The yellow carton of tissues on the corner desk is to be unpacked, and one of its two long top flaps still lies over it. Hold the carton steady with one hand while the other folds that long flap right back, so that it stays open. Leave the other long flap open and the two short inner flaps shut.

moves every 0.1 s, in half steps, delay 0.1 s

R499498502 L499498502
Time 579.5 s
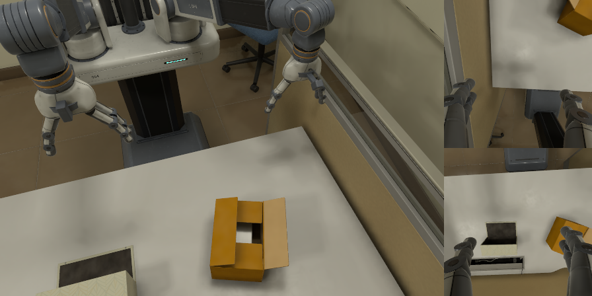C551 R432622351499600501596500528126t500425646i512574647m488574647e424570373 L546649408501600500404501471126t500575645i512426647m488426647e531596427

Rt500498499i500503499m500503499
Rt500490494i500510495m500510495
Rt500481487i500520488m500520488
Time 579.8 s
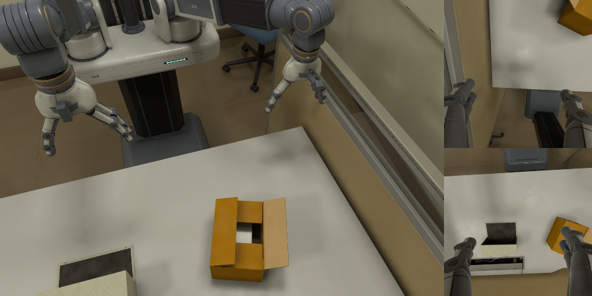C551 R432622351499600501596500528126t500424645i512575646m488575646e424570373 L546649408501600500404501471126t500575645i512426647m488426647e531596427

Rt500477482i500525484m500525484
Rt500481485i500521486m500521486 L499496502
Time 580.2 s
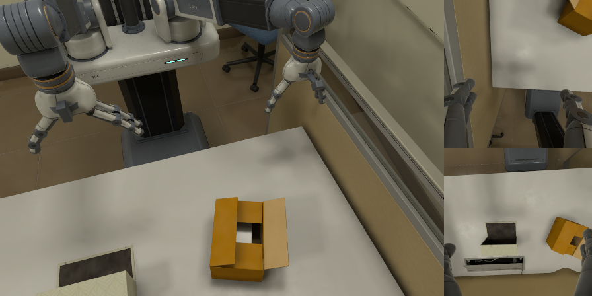C551 R432622351499600501596500528126t500400627i512601630m488601630e424570373 L546649408501600500404500471126t500575645i512426647m488426647e531596427

hold
R501498503t500501500i500499500m500499500 L497496501
R511508509497500501500t500509508i500489506m500489506 L490496485497506498500
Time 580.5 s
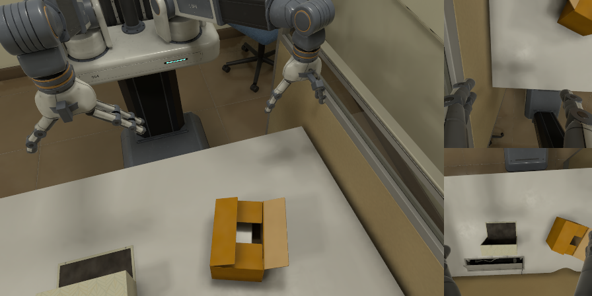C551 R432622351499600501596500528126t500398626i512602629m488602629e424570373 L546649408501600500404500471126t500575645i512426647m488426647e531596427

R527520514494502499500t500512510i500487508m500487508 L483496466491514495500
R543534521491504499500i500489507m500489507 L475496448486522492500
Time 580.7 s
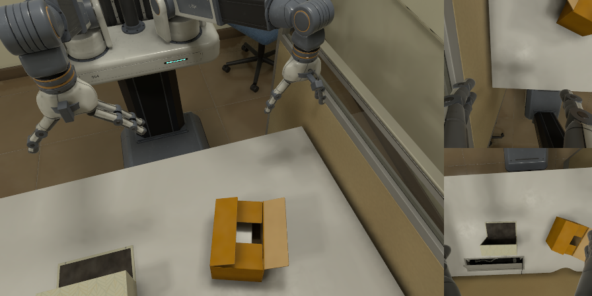C551 R434623352499600499596501528126t500402629i512597633m488597633e427572375 L545649405502600498403501475126t500575645i512426647m488426647e529596425

R553544525489504498500t500507504i500496502m500496502 L470496433485530491500
R559548526488504497500t500502502i500500499m500500499 L469494428483532490500
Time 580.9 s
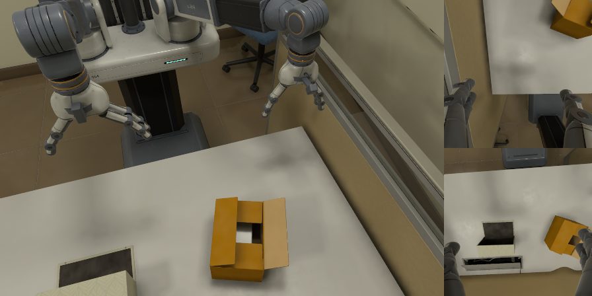C551 R438626353500600497596501526126t500408634i512591636m488591636e429574377 L543648401504600494402503481126t500575645i512426647m488426647e527596423

R561550527485504498500t500501501i500498501m500498501 L468494429481532489500
R561550527485504498500i500499501m500499501 L468492434481532489500
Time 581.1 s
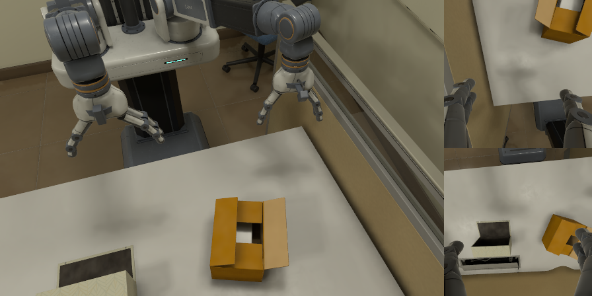C551 R446633356500600491597502524126t500410636i512590636m488590636e436582385 L539648390507599486400507495126t500575645i512426647m488426647e521596418

R558552528487504499500 L469492435483532490500
R557552525486504496500 L471492436483532490500
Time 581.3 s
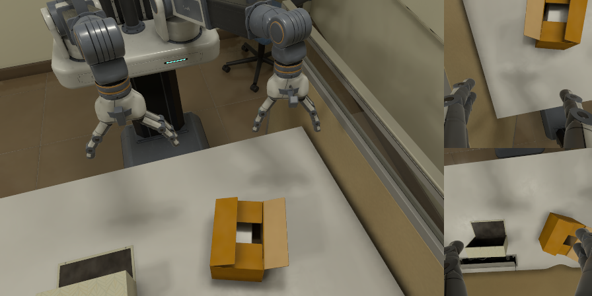C551 R451638359500599487597503523126t500410636i512589637m488589637e439585388 L537648385509598480401510504126t500575645i512426647m488426647e519596417

R557554525485504498500 L472492438481532489500
R557554525485504498500 L472492441481532489500
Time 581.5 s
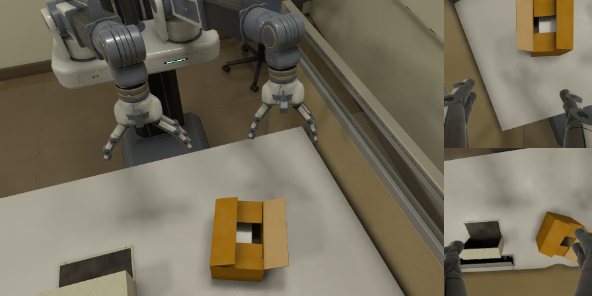C551 R459645362501598480598503521126t500411636i512589637m488589637e446593396 L533647375510595471403516518126t500575645i512426647m488426647e515596413

R558554524485504498500 L474492442481532489500
R558554524483504497500 L475492445481530489500
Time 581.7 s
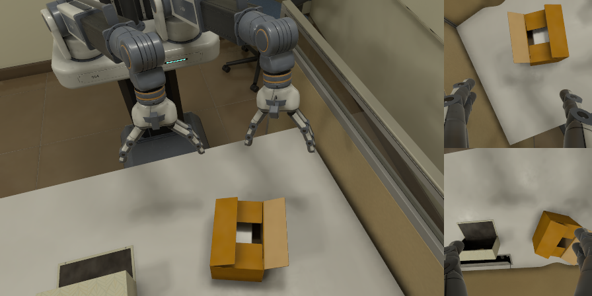C551 R466652364501597475598504519126t500411636i512589637m488589637e452600401 L530646368510593464407521529126t500575645i512426647m488426647e512597411

R558554524483504497500 L475492448483530490500
R557556525483504497500 L476492451483532490500
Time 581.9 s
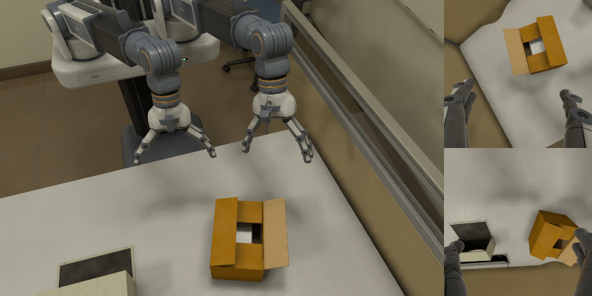C551 R470656366501595470598505518126t500411636i512589637m488589637e454603403 L528646364510590459410526535126t500575645i512426647m488426647e512598410

R557556523483506497500 L478492452481532489500
R558556521480506498500 L479494454481532489500
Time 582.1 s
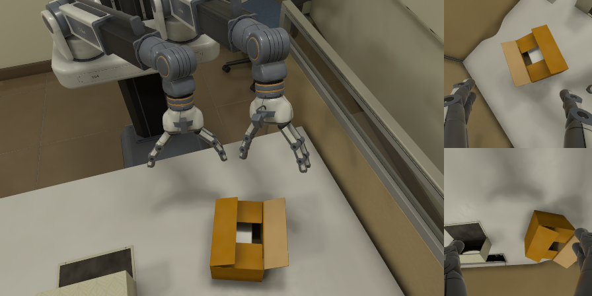C551 R477663368501593464599505516126t500411636i512589637m488589637e459609408 L526645358508587452416532544126t500575645i512426647m488426647e510599408

R556558520480506498500 L479496454483532490500
R556558520479506496500 L480496455483532490500
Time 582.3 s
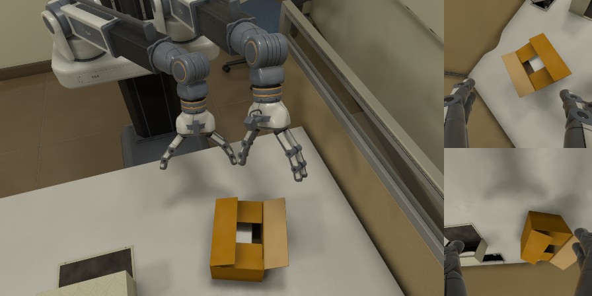C551 R485671370501590456599505513126t500411636i512589637m488589637e467619416 L523645351505583444426540553126t500575645i512426647m488426647e510601406

R557558518477506495500 L481496458481532489500
R555556517474506496500 L481498463481532489500
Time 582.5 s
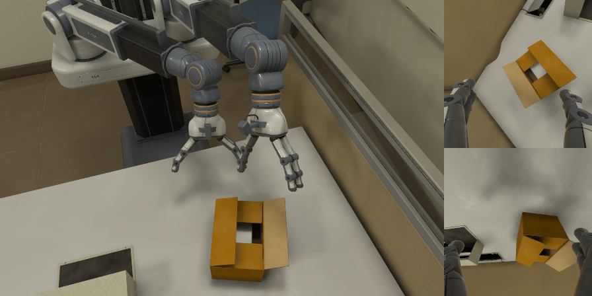C551 R489676372501587451599505510126t500411636i512589638m488589638e470623418 L521644347502580440432545558126t500575645i512426647m488426647e510602405

R554552514473508498500 L482500464483532490500
R549546508472510497500 L484502465482532491500
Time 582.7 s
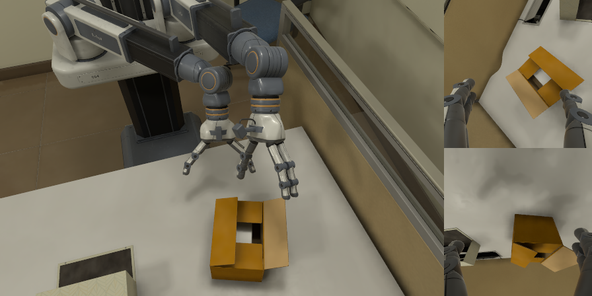C551 R497684373500581441600505507126t500411636i512589638m488589638e478635426 L519644341497575434444553563126t500575645i512426647m488426647e511605403

R544538505472508497500 L485502467482532491500
R534528502472508497500 L485506470483532490500
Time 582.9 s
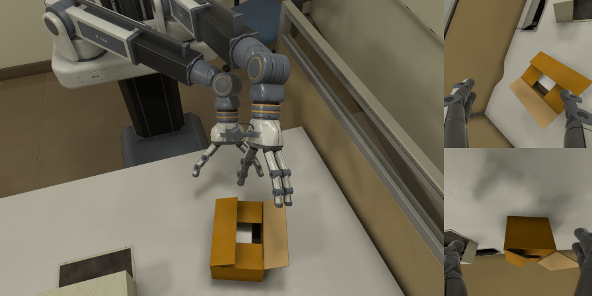C551 R502689374498574433600504502126t500411636i512589638m488589638e483642430 L517645337491571430454559566126t500575645i512426647m488426647e513608401

R527518498472508497500 L487506471481530489500
R521508492472508497500 L488510474481530489500
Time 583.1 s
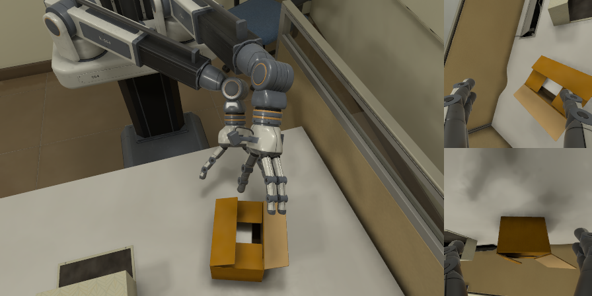C551 R506692373497567425600504499126t500411636i512589638m488589638e487648433 L516646333485567427464565567126t500575645i512426647m488426647e514610400

R513498489473508495500 L488512477483532490500
R508492491477506495500 L487512478483532490500
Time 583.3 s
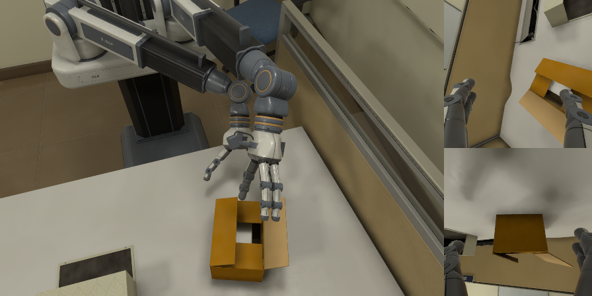C551 R508692372495560420600503496126t500411636i512589638m488589638e489650433 L515647331481564425472570566126t500575645i512426647m488426647e515612399

R502492492483504497500 L487514478483532490500
R499492495491502499500 L488518481483532490500
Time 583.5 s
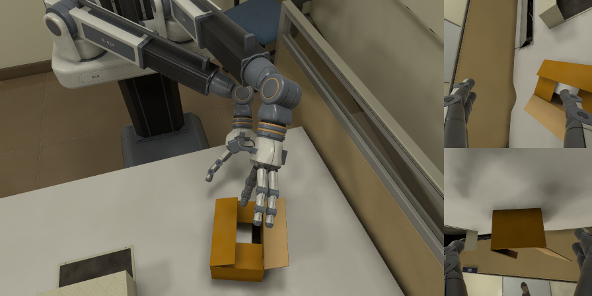C551 R509692371495553416600500494126t500411636i512589638m488589638e491653435 L514648328475560424483575564126t500575645i512426647m488426647e518615397

L491520483483532490500
L492520486483532490500
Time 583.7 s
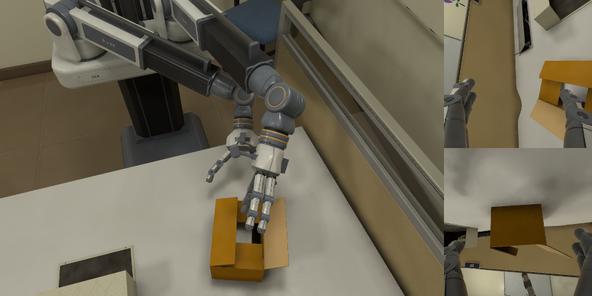C551 R509691370494550414600500493126t500411636i512589638m488589638e491655435 L512651326466555424496580560126t500575645i512426647m488426647e522621393

L494520487483532490500
L494516491486526492500
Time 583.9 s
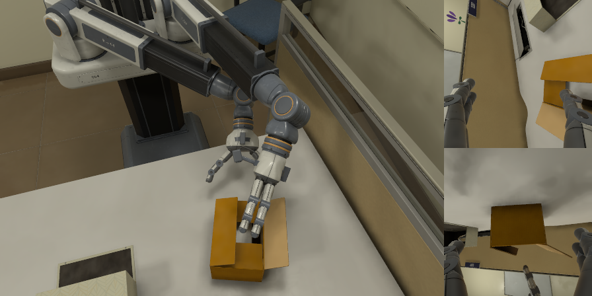C551 R509691370494550414600500493126t500411636i512589638m488589638e491655435 L511653324461553425504583556126t500575645i512426647m488426647e523623392

L496510495490518494500
L497504498
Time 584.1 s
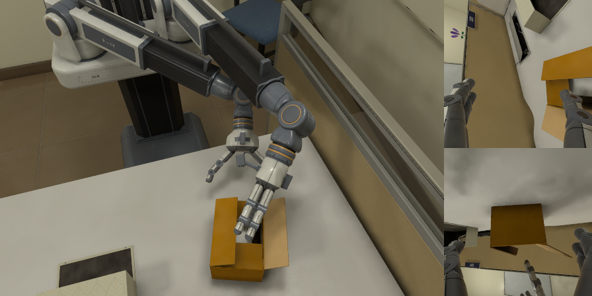C551 R509691370494550414600500493126t500411636i512589638m488589638e491654435 L511655323454550426514586550126t500575645i512426647m488426647e527627389

L497500501498502499500
hold
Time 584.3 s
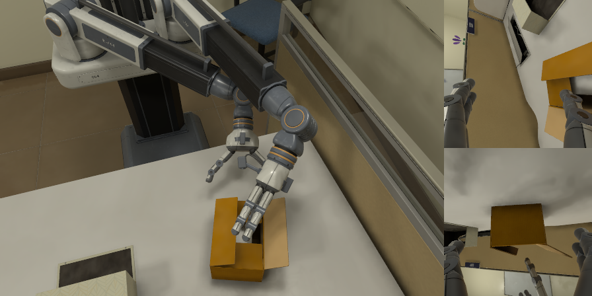C551 R509691370494550414600500493126t500411636i512589638m488589638e491654435 L511656323453549427516586548126t500575645i512426647m488426647e527627389

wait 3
R498496503 L496494502
R496496502 L496492502
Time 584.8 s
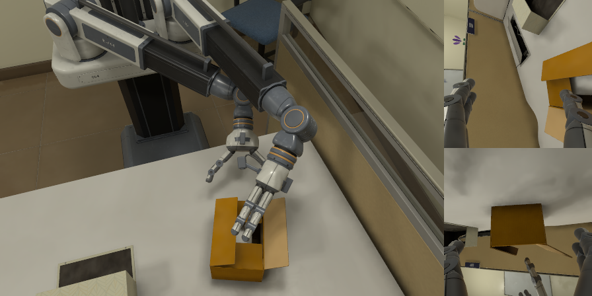C551 R509691370494550414600500493126t500411636i512589638m488589638e491654435 L511656323453549427516586548126t500575645i512426647m488426647e527628389

hold
R497496501
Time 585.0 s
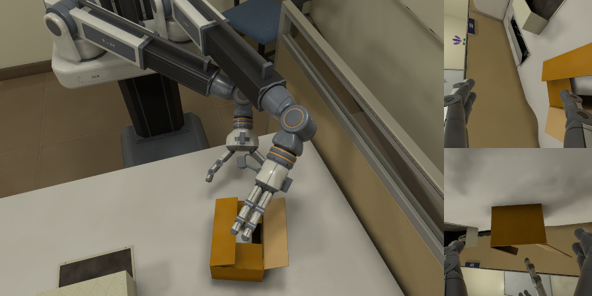C551 R509691370494550414600500493126t500411636i512589638m488589638e491654435 L510656323453549427516586548126t500575645i512426647m488426647e527627389

hold
hold
R497508477t500505503i500494504m500494504 L495498504
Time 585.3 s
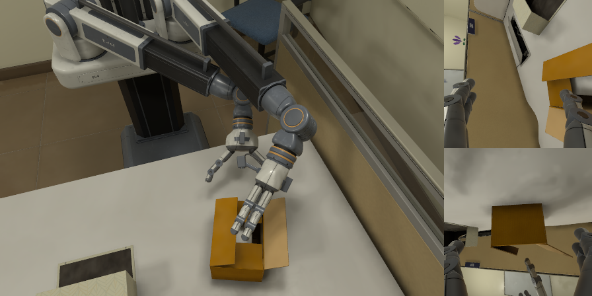C551 R509691370494550414600500493126t500411636i512589638m488589638e491654435 L510656323453549427516586548126t500575645i512426647m488426647e527627389

R496518453 L492502505
R496524441t500504503i500494504m500494504 L492508502
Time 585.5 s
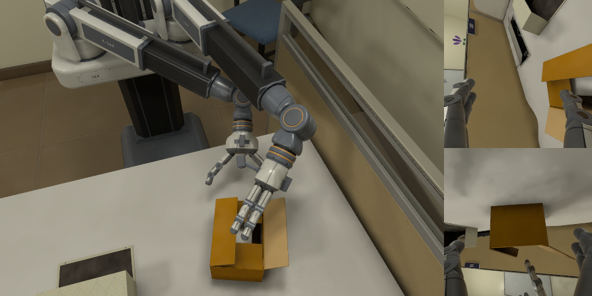C551 R508693365494550414600500493126t500414638i512585640m488585640e491656431 L510656323453549427516586548126t500575645i512426647m488426647e526627390

R497524447t500503502i500494503m500494503 L495512501
R496522453t500503502i500495503m500495503 L496514502
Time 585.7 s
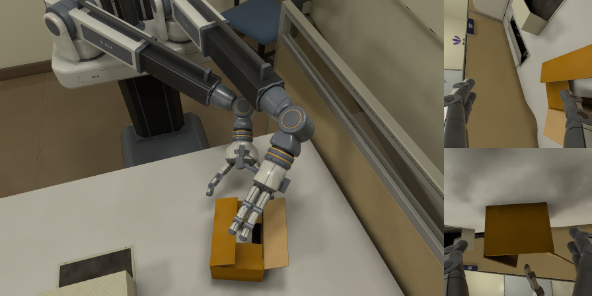C551 R508696359494550414600500493126t500415640i512582642m488582642e491659425 L509658323453549427516586548126t500575645i512426647m488426647e526629390

R497516463t500504503i500495503m500495503 L496514502
R496512472 L496514502
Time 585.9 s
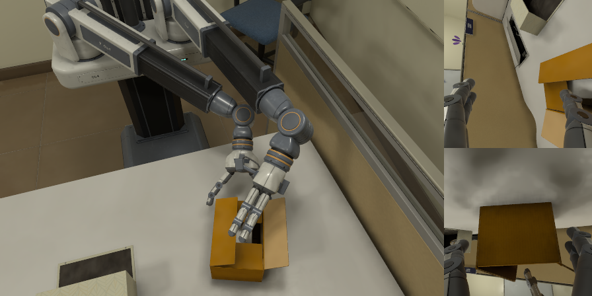C551 R508698355494550414600500493126t500417641i512579643m488579643e491661421 L509660323453549427516586548126t500575645i512426647m488426647e526631390

R497508482t500504502i500496502m500496502 L498514503
R496504491t500505503i500496503m500496503 L499516502
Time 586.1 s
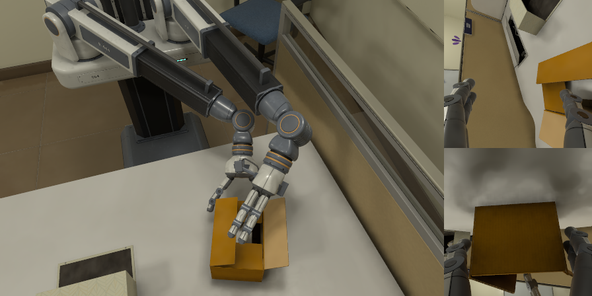C551 R508700353494550414600500493126t500419642i512578644m488578644e491662420 L509661323453549427516586548126t500575645i512426647m488426647e526631390

Ri500496502m500496502 L499514502
R499496502t500503502i500496501m500501499 L498512503
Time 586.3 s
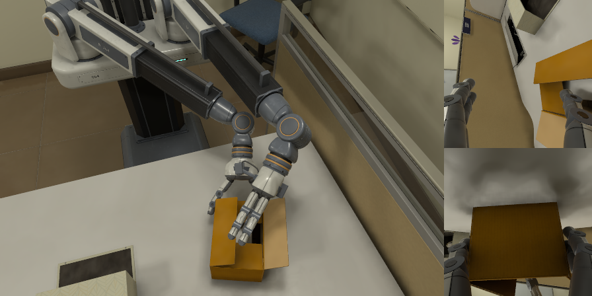C551 R508700352494550414600500493126t500421644i512576646m488577645e491662419 L509664323453549427516586548126t500575645i512426647m488426647e526634390

Rt500499499i500493500m500501499 L498510503
Ri500495500 L497506501
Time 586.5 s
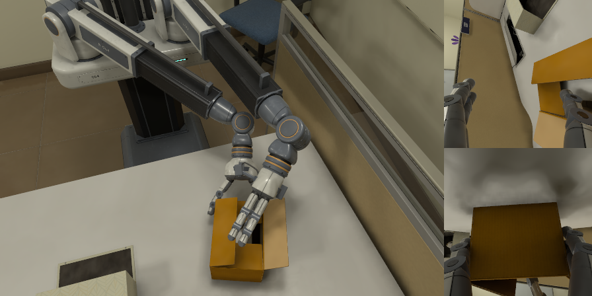C551 R508700352494550414600500493126t500422644i512573647m488577645e491662419 L509665323453549427516586548126t500575645i512426647m488426647e526635390

Ri500495500 L497502501
Rt500503502i500499501
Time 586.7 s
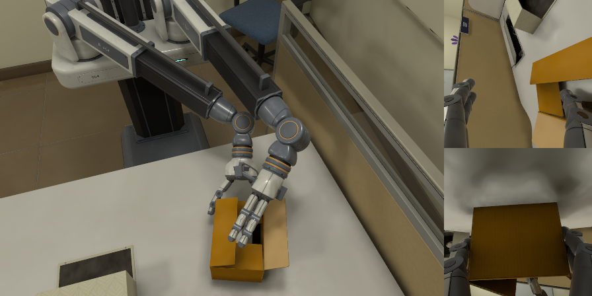C551 R508700352494550414600500493126t500421643i512569646m488578644e491662419 L509666323453549427516586548126t500575645i512426647m488426647e526636390

Rt500509504i500495502m500496502 L499498502
Rt500514506i500491503m500492504
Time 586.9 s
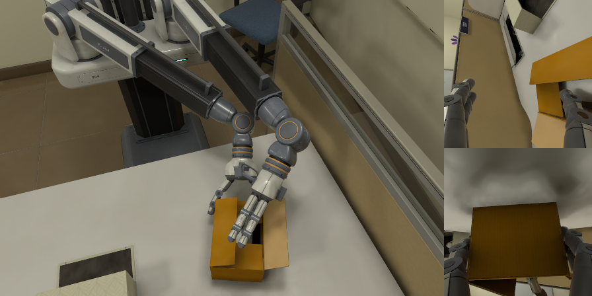C551 R508700352494550414600500493126t500421644i512569647m488578644e491662419 L509666323453549427516586548126t500575645i512426647m488426647e526636390

Rt500516506i500487503m500489504
Ri500486503 L496498502
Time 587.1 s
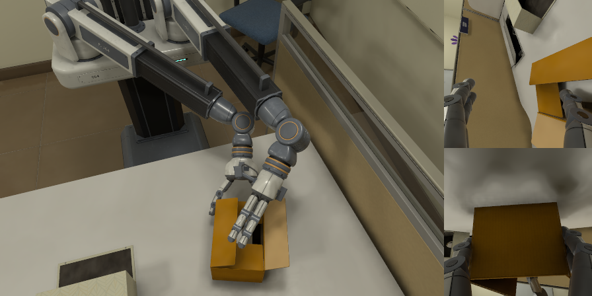C551 R508700352494550414600500493126t500426646i512568647m488575646e491662419 L509666323453549427516586548126t500575645i512426647m488426647e526636390

Rt500513504i500485502m500489503 L487510502
Rt500513504m500492503 L476520502
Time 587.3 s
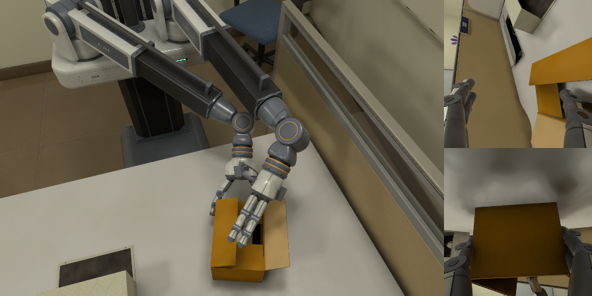C551 R508700352494550414600500493126t500427646i512568647m488573646e491662419 L509666323453549427516586548126t500575645i512426647m488426647e526636390

L466510503500498500500
L463492503
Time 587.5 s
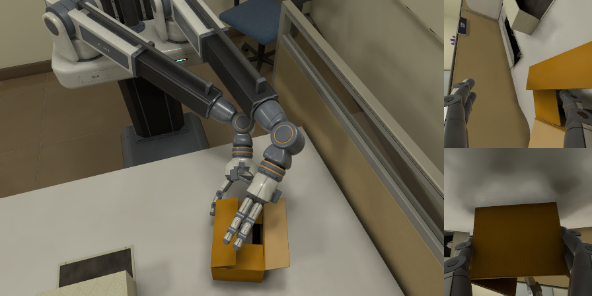C551 R508700352494550414600500493126t500427646i512567647m488572647e491662419 L506669323453549427516586548126t500575645i512426647m488426647e523638390

L467474504
L470460503
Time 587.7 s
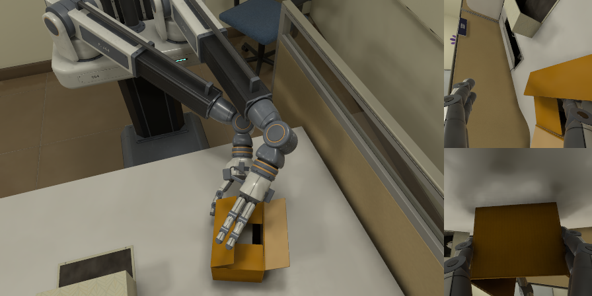C551 R508700352494550414600500493126t500427646i512567647m488573646e491662419 L502668323454549426515586548126t500575645i512426647m488426647e520638391

Rt500512504i500485503 L467456504
L462460505
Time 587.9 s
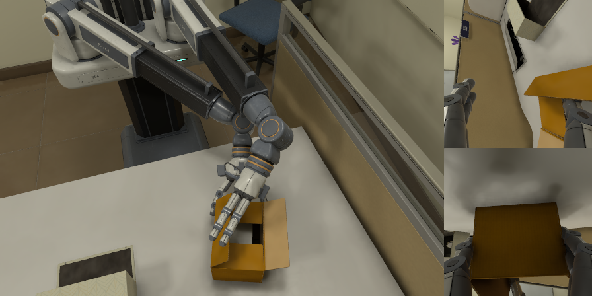C551 R508700352494550414600500493126t500427646i512567647m488573646e491662419 L499664324454549426515586548126t500575645i512426647m488426647e517635391

L455466505
L450478505
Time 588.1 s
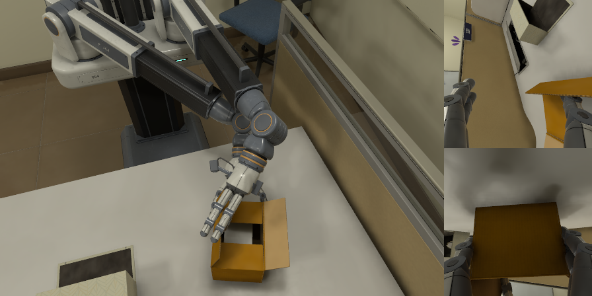C551 R508700352494550414600500493126t500427646i512567647m488573646e491662419 L495660324454549426515586548126t500575645i512426647m488426647e514631392

L446492505
L446504505
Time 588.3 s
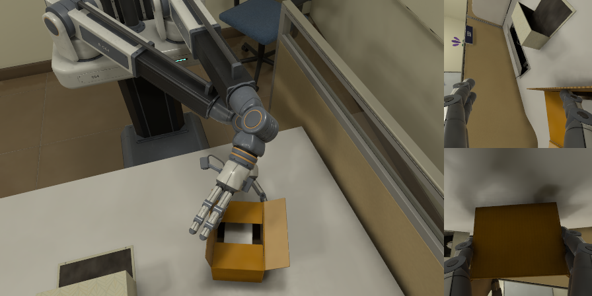C551 R508700352494550414600500493126t500427646i512567647m488573646e491662419 L489658324454549426515586548126t500575645i512426647m488426647e509629392

L452518506
L457526505
